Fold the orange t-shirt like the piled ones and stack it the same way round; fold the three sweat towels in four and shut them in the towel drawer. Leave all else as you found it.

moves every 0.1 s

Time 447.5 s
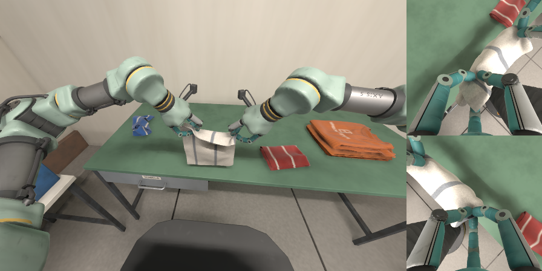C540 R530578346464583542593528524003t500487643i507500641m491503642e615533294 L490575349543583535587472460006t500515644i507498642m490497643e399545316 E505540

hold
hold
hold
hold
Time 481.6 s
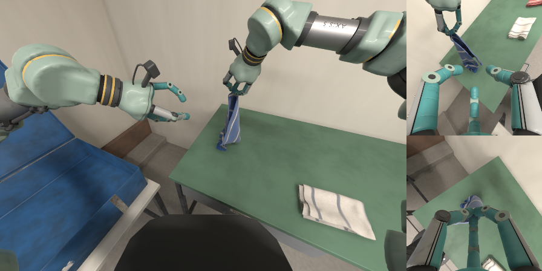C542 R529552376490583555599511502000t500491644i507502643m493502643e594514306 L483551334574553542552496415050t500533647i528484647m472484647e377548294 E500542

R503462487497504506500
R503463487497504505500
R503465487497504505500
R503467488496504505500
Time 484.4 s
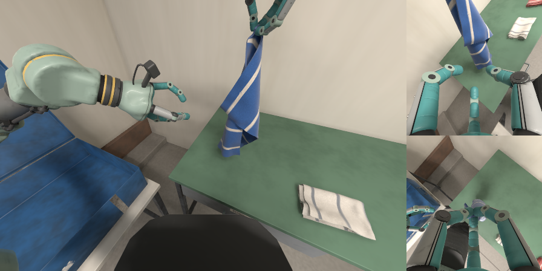C542 R533506355480587546594531483000t500491644i507501643m493503643e591492289 L483551334574553542552496415050t500533647i528484647m472484647e377548294 E500542

hold
hold
hold
hold
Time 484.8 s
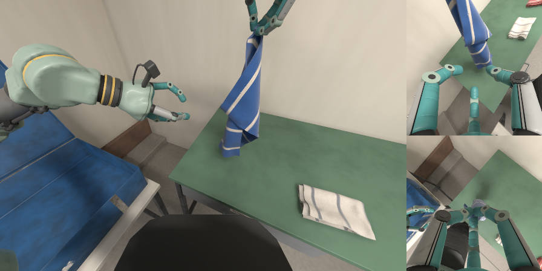C542 R533506355480587546594531483000t500491644i507501643m493503643e591492289 L483551334574553542552496415050t500533647i528484647m472484647e377548294 E500542

hold
hold
hold
hold
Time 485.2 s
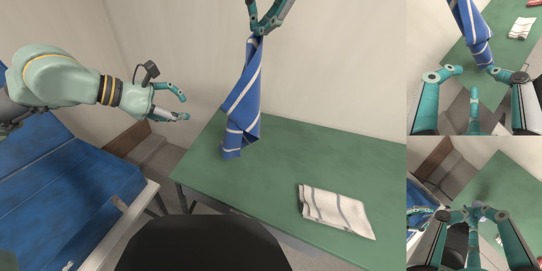C542 R533506355480587546594531483000t500491644i507501643m493503643e591492289 L483551334574553542552496415050t500533647i528484647m472484647e377548294 E500542

hold
hold
hold
hold
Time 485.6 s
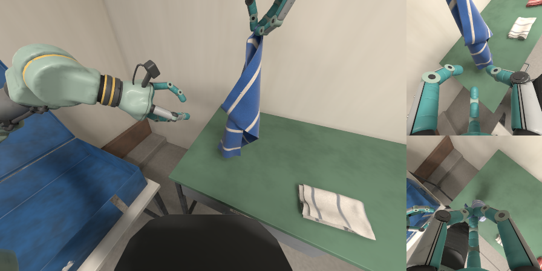C542 R533506355480587546594531483000t500491644i507501643m493503643e591492289 L483551334574553542552496415050t500533647i528484647m472484647e377548294 E500542

hold
hold
hold
hold
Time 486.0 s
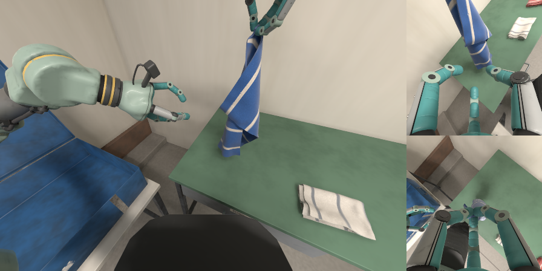C542 R533506355480587546594531483000t500491644i507501643m493503643e591492289 L483551334574553542552496415050t500533647i528484647m472484647e377548294 E500542

hold
hold
hold
hold
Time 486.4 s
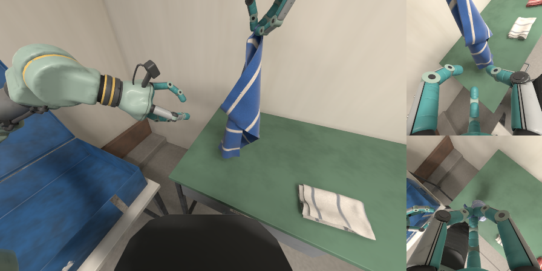C542 R533506355480587546594531483000t500491644i507501643m493503643e591492289 L483551334574553542552496415050t500533647i528484647m472484647e377548294 E500542

hold
hold
hold
hold
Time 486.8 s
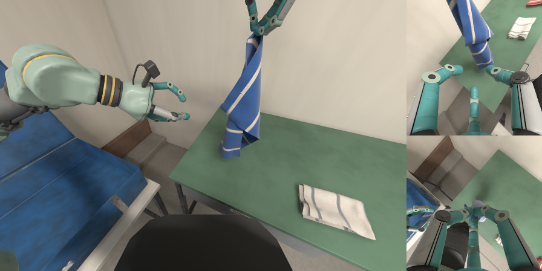C542 R533506355480587546594531483000t500491644i507501643m493503643e591492289 L483551334574553542552496415050t500533647i528484647m472484647e377548294 E500542

hold
hold
hold
hold
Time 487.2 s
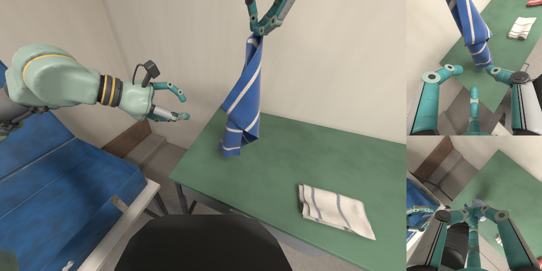C542 R533506355480587546594531483000t500491644i507501643m493503643e591492289 L483551334574553542552496415050t500533647i528484647m472484647e377548294 E500542

hold
hold
hold
hold
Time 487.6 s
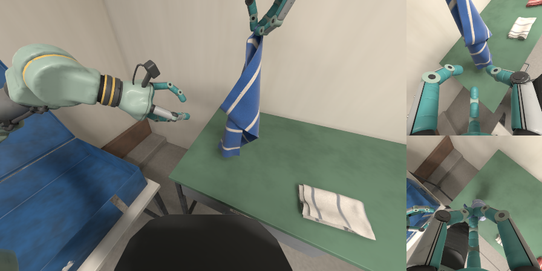C542 R533506355480587546594531483000t500491644i507501643m493503643e591492289 L483551334574553542552496415050t500533647i528484647m472484647e377548294 E500542

hold
hold
hold
hold
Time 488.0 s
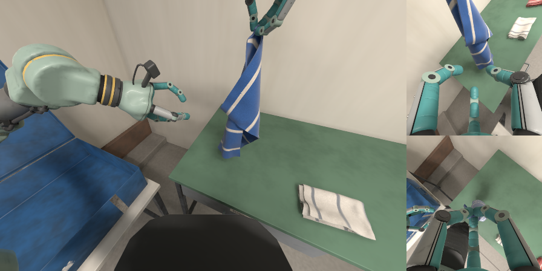C542 R533506355480587546594531483000t500491644i507501643m493503643e591492289 L483551334574553542552496415050t500533647i528484647m472484647e377548294 E500542

hold
hold
hold
hold
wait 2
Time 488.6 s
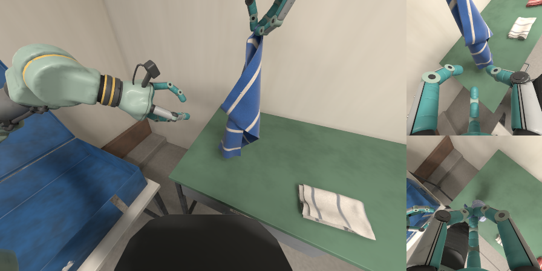C542 R533506355480587546594531483000t500491644i507501643m493503643e591492289 L483551334574553542552496415050t500533647i528484647m472484647e377548294 E500542

hold
hold
hold
hold
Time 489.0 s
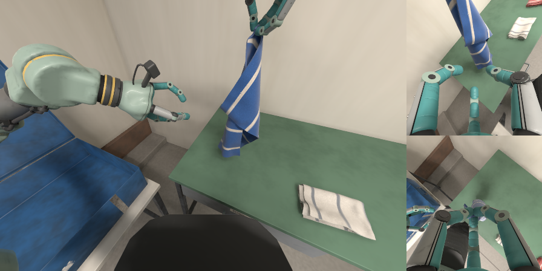C542 R533506355480587546594531483000t500491644i507501643m493503643e591492289 L483551334574553542552496415050t500533647i528484647m472484647e377548294 E500542

hold
hold
hold
hold
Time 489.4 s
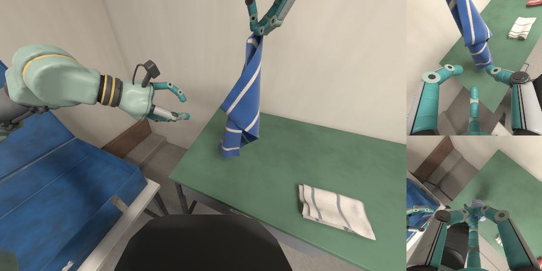C542 R533506355480587546594531483000t500491644i507501643m493503643e591492289 L483551334574553542552496415050t500533647i528484647m472484647e377548294 E500542

hold
hold
hold
hold
